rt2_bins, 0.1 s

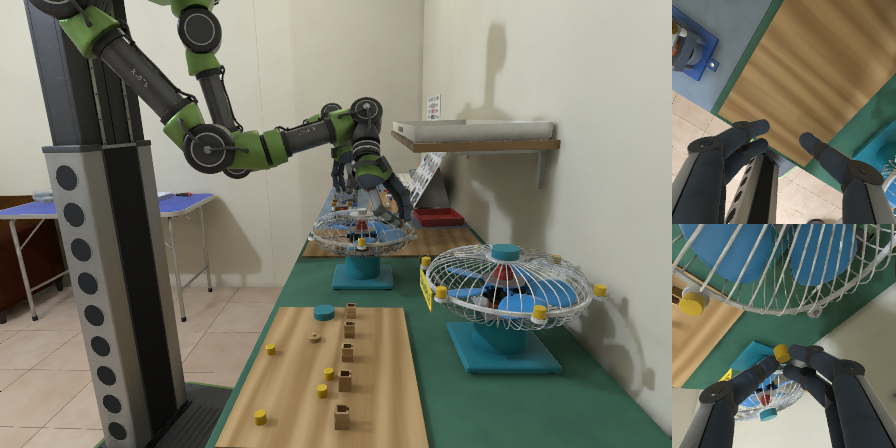R 688 -62 195, 53 -5 -85, 46 85 24, 6, tips 0 -14 145, 12 13 146, -12 5 145. L 466 361 183, 0 0 -100, 65 -76 0, 32, tips 0 25 145, 12 -24 146, -12 -24 146. Base. Camera 764 -911 407, -24 94 -25, 97 24 -3

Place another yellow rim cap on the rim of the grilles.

0 132 138 125 128 128 131 255 128 128 128 128 128 128 128 127 128 128 128 128 128 128 128 189 128 128 128 128 128 128 128 128 128 128 128 128
